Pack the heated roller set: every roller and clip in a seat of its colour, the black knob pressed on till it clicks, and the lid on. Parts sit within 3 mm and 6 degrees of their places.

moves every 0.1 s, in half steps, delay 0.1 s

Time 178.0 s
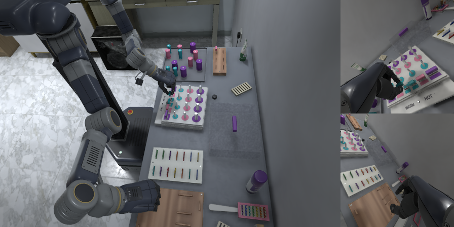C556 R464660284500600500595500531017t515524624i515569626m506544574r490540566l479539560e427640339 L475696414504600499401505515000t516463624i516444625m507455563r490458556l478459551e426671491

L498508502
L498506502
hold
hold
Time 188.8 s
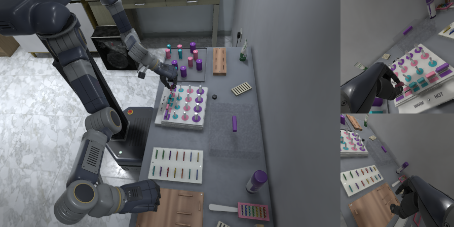C556 R464660284500600500595500531017t515524624i515569626m506544574r490540566l479539560e427640339 L477694421505600499401505515000t516463624i516444626m507455563r490457556l478458551e423672495

L494506508
L496506506
L498506504
L498506504
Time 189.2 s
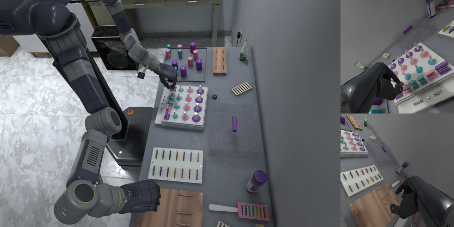C556 R464660284500600500595500531017t515524624i515569626m506544574r490540566l479539560e427640339 L476695422505600499401505515000t516463624i516444626m507455563r490457556l478458551e421672496

L498506502
L498506502
L498508502
L498508502
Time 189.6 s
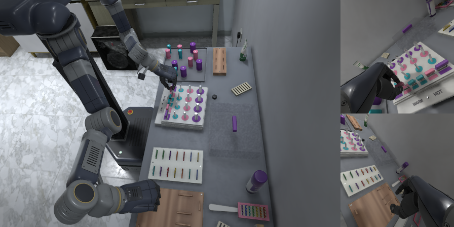C556 R464660284500600500595500531017t515524624i515569626m506544574r490540566l479539560e427640339 L476697422505600499401505515000t516463624i516444626m507455563r490457556l478458551e421672496

L498506502
hold
hold
hold
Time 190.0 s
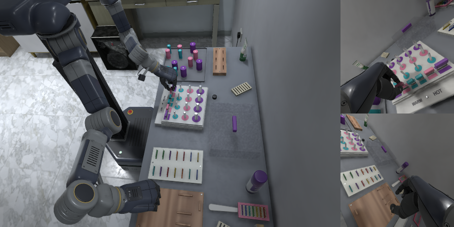C556 R464660284500600500595500531017t515524624i515569626m506544574r490540566l479539560e427640339 L476698422505600499401505515000t516463624i516444626m507455563r490457556l478458551e420673497

L500502502
L500506502
L498510504
L498510502
L498510502
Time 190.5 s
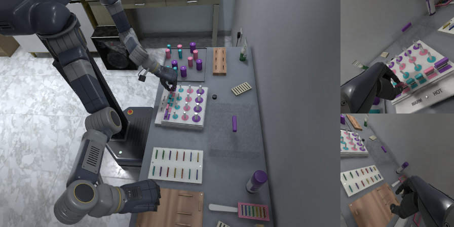C556 R464660284500600500595500531017t515524624i515569626m506544574r490540566l479539560e427640339 L476700422505600499401505515000t516463624i516444626m507455563r490457556l478458551e420673497

L498510502
L498510502
hold
hold
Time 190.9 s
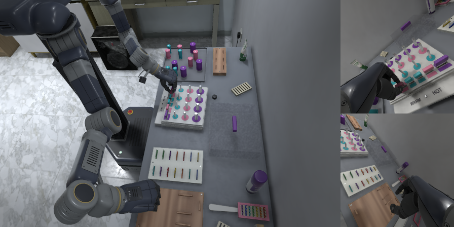C556 R464660284500600500595500531017t515524624i515569626m506544574r490540566l479539560e427640339 L476702422505600499401505515000t516463624i516444626m507455563r490457556l478458551e419673498

hold
Lt501494498i501506498
Lt500499500i500501500
Lt500501500i500499500
Lt500503500i500497500
Lt500504500i499496500
Lt500507500i499492500m500500502r500501502l500501501
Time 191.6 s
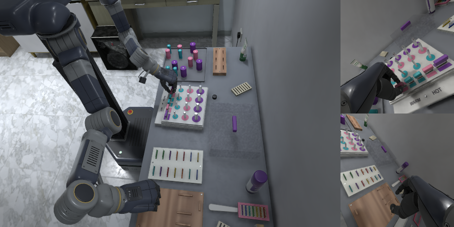C556 R464660284500600500595500531017t515524624i515569626m506544574r490540566l479539560e427640339 L476702422505600499401505515002t515465624i516442626m507455563r490457556l478458551e419673498

Lt500508500i499490500m500501505r500501504l501501504
Lm500503506l501502506
Lm500501504r500501506l500500504
Lm500500502l500500502
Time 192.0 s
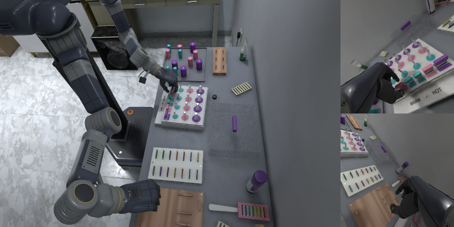C556 R464660284500600500595500531017t515524624i515569626m506544574r490540566l479539560e427640339 L476702422505600499401505515014t515473624i515433626m507456567r490458559l478460554e419673498

Lt500501500m500500502r500500503l500500502
Lm500500502r500500502
L500490502m500500502r500500502
L500470504m500500502l501500501
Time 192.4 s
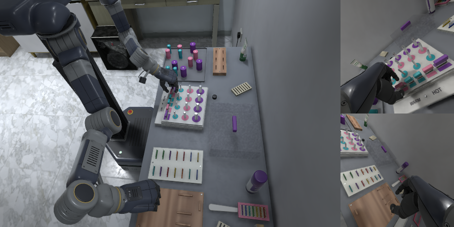C556 R464660284500600500595500531017t515524624i515569626m506544574r490540566l479539560e427640339 L476702422505600499401505515016t515475624i515431626m507457570r490459564l478460557e419673498

L497460522500504500500m500500502r500500502l501500501
L495466558500512502500m500500502r500501501
L494480588500518502500m499500502l500500501
L495494602500522500500m499500502l500501501
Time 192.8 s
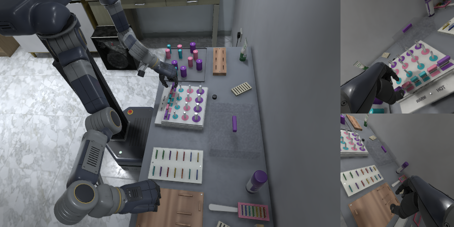C556 R464660284500600500595500531017t515524624i515569626m506544574r490540566l479539560e427640339 L476695427504600499402504520016t515475624i515431626m507457572r490459566l479460558e416673500

L495502606500524500500
L493504606502522500500
L493504606502522500500
L495504606502524502500
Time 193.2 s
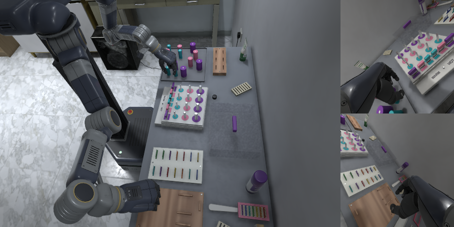C556 R463660284500600500595500531017t515524624i515569626m506544574r490540566l479539560e427640339 L475695450503600498407503536016t515475624i515431626m506457574r490460566l478461559e394671510

L495504606502524502500
L495506606502524500500
L493506606502524500500
L493504606502524502500
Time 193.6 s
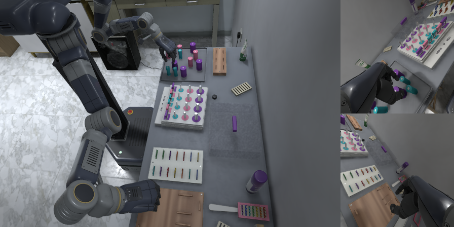C556 R464660284500600500595500531017t515524624i515569626m506544574r490540566l479539560e427640339 L474696473502600499414502552016t515475624i515431626m506457574r490460566l478461559e381666509

L493504606502524502500
L495504604500524502500
L495506604500524502500
L495504604502524500500
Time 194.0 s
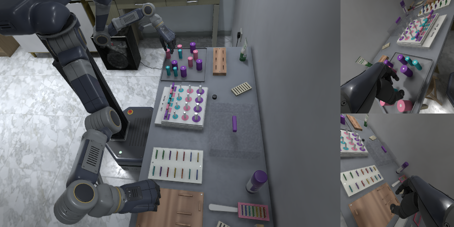C556 R463660284500600500595500531017t515524624i515569626m506544574r490540566l479539560e427640339 L473697496500600499425501566016t515475624i515431626m506457574r490460566l478461559e383668504

L496506590502520500500
L496512560502514500500
L497514532
L496508514502502502500
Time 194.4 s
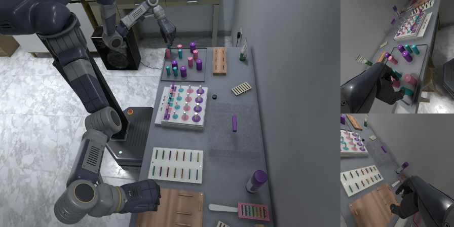C556 R464660284500600500595500531017t515524624i515569626m506544574r490540566l479539560e427640339 L472699515501600499435501576016t515475624i515431626m506457574r490460566l478461559e398672499

L498502506
hold
hold
hold
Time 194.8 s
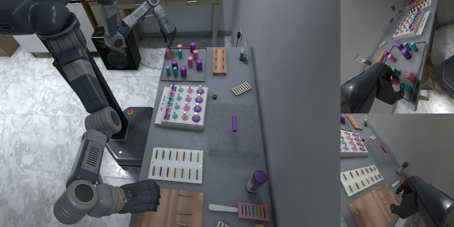C556 R463660284500600500595500531017t515524624i515569626m506544574r490540566l479539560e427640339 L472700516500600500436500577016t515475624i515431626m506457574r490460566l478461559e399672499

L498500502
hold
hold
L498502502
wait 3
